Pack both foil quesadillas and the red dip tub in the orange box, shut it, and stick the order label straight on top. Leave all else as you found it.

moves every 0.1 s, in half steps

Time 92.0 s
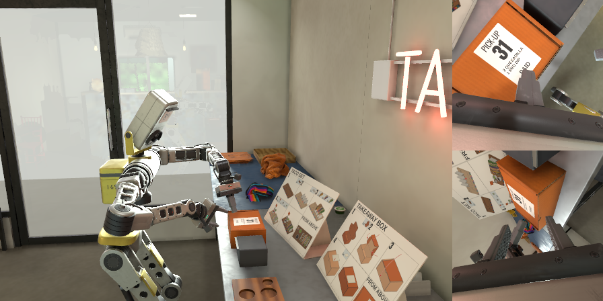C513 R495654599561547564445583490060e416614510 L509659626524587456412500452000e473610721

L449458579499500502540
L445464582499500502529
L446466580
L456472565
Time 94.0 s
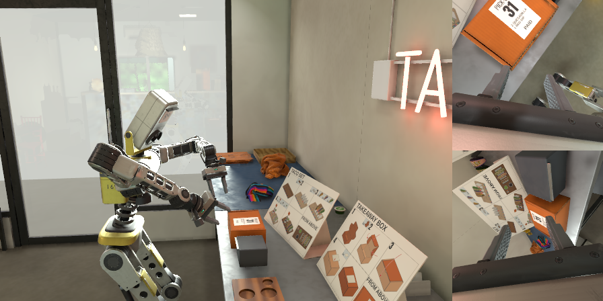C513 R497639571570554546437578504060e405567523 L492646652524587456412500452060e459606745

R500498494
hold
hold
hold
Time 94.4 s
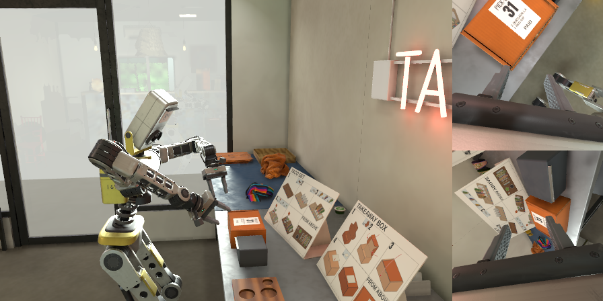C513 R497639570570554546437578504060e405565524 L492646651524587456412500452060e459605745

hold
hold
hold
hold
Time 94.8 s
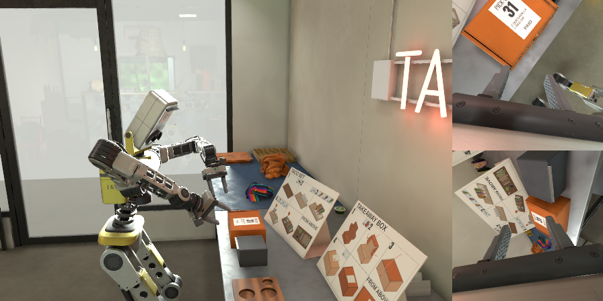C513 R497639570570554546437578504060e405566524 L492646651524587456412500452060e459605745

done
